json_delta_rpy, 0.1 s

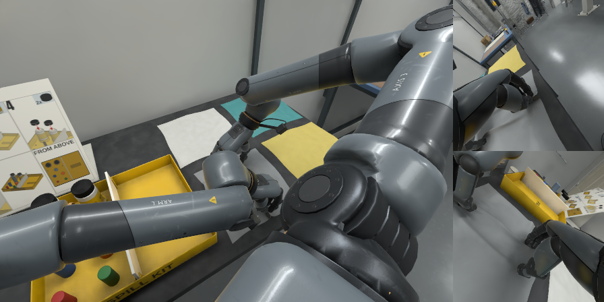R 388 -416 16, 2 0 -100, 30 95 1, 47, tips 17 15 123, 26 78 125, 6 79 125, -15 79 121. L 224 -342 23, 0 0 -100, 29 96 0, 0, tips 18 -54 120, 25 -67 124, 6 -54 124, -14 -58 121. Base. Head -49 45. Camera 103 -61 524, 47 -53 -70, -75 -66 0

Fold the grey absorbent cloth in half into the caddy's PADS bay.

{"right": {"grip": 0.43, "thumb": {"thumb_x": 0.2, "thumb_y": 4.5, "thumb_z": -0.2}, "index": {"index_x": 0.1, "index_y": -5.4, "index_z": -0.2}, "middle": {"middle_x": 0.0, "middle_y": -5.1, "middle_z": 0.0}, "ring": {"ring_x": -0.5, "ring_y": -5.1, "ring_z": 0.4}}}
